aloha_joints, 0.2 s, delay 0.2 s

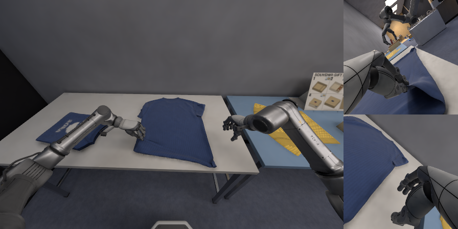R joints 18 53 -3 122 -133 88 -152, 533 -301 162, 0 1 -100, 100 8 0, 53, tips 13 16 134, 25 85 135, 6 85 135, -11 86 132. L joints 32 47 -29 94 113 -71 -68, 574 179 70, -4 -42 -91, 8 90 -42, 0, tips 18 -45 134, 27 -53 136, 8 -50 135, -11 -52 131. Torso joints 746. Base. Head 0 42. Camera 139 0 651, 74 0 -67, 0 -100 0
[0.557, 0.821, -0.504, 1.643, 1.964, -1.244, -1.192, 0.00, 0.018, -0.045, 0.134, 0.027, -0.053, 0.136, 0.008, -0.050, 0.135, -0.011, -0.052, 0.131, 0.315, 0.925, -0.057, 2.130, -2.315, 1.539, -2.653, 0.51, 0.013, 0.016, 0.134, 0.025, 0.085, 0.135, 0.006, 0.085, 0.135, -0.011, 0.086, 0.132, 0.746, 0.000, 0.000, 0.000, -0.001, 0.732]

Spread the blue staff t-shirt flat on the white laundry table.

[0.517, 0.925, -0.530, 1.839, 1.874, -1.203, -1.059, 0.00, 0.023, -0.084, 0.113, 0.018, -0.031, 0.124, 0.006, -0.040, 0.128, -0.011, -0.052, 0.132, 0.315, 0.925, -0.057, 2.130, -2.315, 1.539, -2.654, 0.51, 0.013, 0.016, 0.134, 0.025, 0.086, 0.135, 0.006, 0.085, 0.135, -0.011, 0.086, 0.132, 0.746, 0.000, 0.000, 0.000, -0.001, 0.730]
